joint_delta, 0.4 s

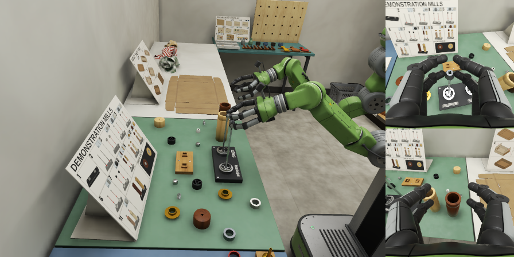R joints 16 -3 45 95 45 -89 102, 660 -277 1015, 90 7 -44, 8 -100 0, 70, tips 18 -43 147, 18 43 147, -18 44 147, -18 -43 147. L joints -13 4 69 54 20 -75 112, 740 54 1052, 87 -18 -45, -20 -98 0, 9, tips 18 13 145, 18 -12 145, -18 -17 146, -18 17 146. Torso joints 610. Base. Camera 908 823 1480, -4 -85 -52, -100 2 5

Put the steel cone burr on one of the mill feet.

R500500500500500500500501t500500500i500501500m500500500r500501501 L500485491509492522493499t500501500i500500500m500505499r500496499
